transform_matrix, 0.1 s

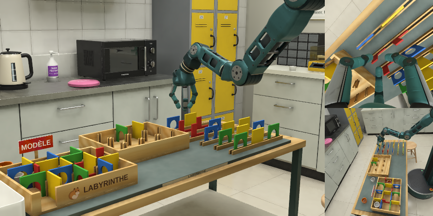R 606 -208 138, 3 -10 -99, -99 -10 -2, 34, tips 0 -25 152, 22 13 152, -22 12 152. Base. Camera -269 1265 486, 54 -81 -20, -83 -56 0
matrix: 0.100 -0.994 0.033 0.606 -0.989 -0.103 -0.103 -0.208 0.106 -0.022 -0.994 0.138; gripper: 0.034; thumb: 0.000 -0.025 0.152; index: 0.022 0.013 0.152; middle: -0.022 0.012 0.152
base: 0.000 0.000 0.000

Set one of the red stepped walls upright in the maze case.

matrix: -0.056 -0.998 0.010 0.590 -0.997 0.055 -0.060 -0.241 0.060 -0.013 -0.998 0.138; index: 0.023 0.013 0.152; middle: -0.021 0.012 0.152
